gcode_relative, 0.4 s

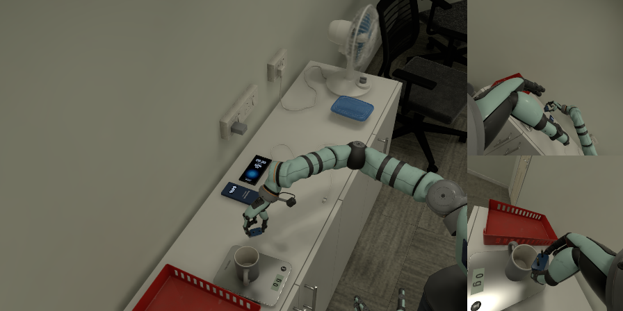R 647 -380 183, 5 24 -97, 100 1 5, 19, tips 13 18 104, 13 61 105, 5 38 52. L 490 54 414, -21 -98 6, -96 21 19, 81, tips 13 10 103, 18 -89 104, 3 -89 105. Camera 909 559 1453, -16 -70 -69, -96 28 -6

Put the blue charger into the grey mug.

T1 G91 G1 X38.2 Y24.7 Z-13.5 A7.9 B3.2 C-5.3 S4.2
T2 G91 G1 X0.3 Y0.2 Z-0.1
